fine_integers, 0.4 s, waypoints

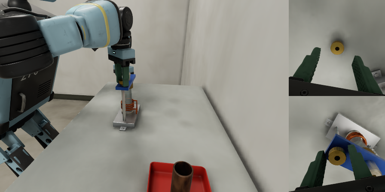R 489 -66 1046, 0 1 -100, -68 73 1, 38. L 427 203 916, 0 1 -100, 82 -57 -1, 55. Base. Camera 636 -626 1251, -11 90 -42, 99 12 1
48914,-6576,104623,-11444,29158,162,3827,42689,20275,91558,-27689,-14561,-52,5492,0,0,0

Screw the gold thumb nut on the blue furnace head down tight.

48914,-6576,104624,-11444,29158,162,27,42703,20281,91519,-27687,-14561,-49,5492,4,-5,-3
